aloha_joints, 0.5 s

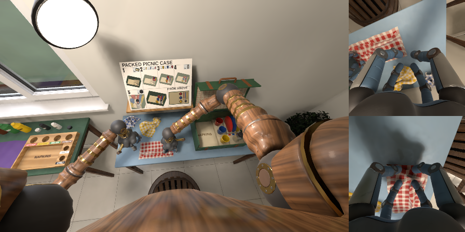R joints 17 69 -135 104 52 -56 -26, 415 -10 30, 0 0 -100, -69 72 0, 46, tips 0 -33 179, 33 0 179, 0 33 179, -33 0 179. L joints -91 -43 60 122 37 -96 -23, 443 265 139, 0 0 -100, -40 91 0, 36, tips 0 28 179, 28 0 179, 0 -28 179, -28 0 179. Torso joints 555. Base. Camera 105 -7 1006, 53 -7 -84, -13 -99 0
[-1.591, -0.753, 1.053, 2.137, 0.637, -1.674, -0.394, 0.18, 0.000, 0.028, 0.179, 0.028, 0.000, 0.179, 0.000, -0.028, 0.179, -0.028, 0.000, 0.179, 0.300, 1.204, -2.361, 1.813, 0.908, -0.983, -0.462, 0.24, 0.000, -0.033, 0.179, 0.033, 0.000, 0.179, 0.000, 0.033, 0.179, -0.033, 0.000, 0.179, 0.555, 0.000, 0.000, 0.000]

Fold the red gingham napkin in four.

[-1.591, -0.753, 1.053, 2.136, 0.637, -1.674, -0.394, 0.18, 0.000, 0.028, 0.179, 0.027, 0.000, 0.179, 0.000, -0.027, 0.179, -0.027, 0.000, 0.179, 0.300, 1.191, -2.368, 1.794, 0.900, -0.973, -0.466, 0.24, 0.000, -0.033, 0.179, 0.033, 0.000, 0.179, 0.000, 0.033, 0.179, -0.033, 0.000, 0.179, 0.555, 0.000, 0.000, 0.000]
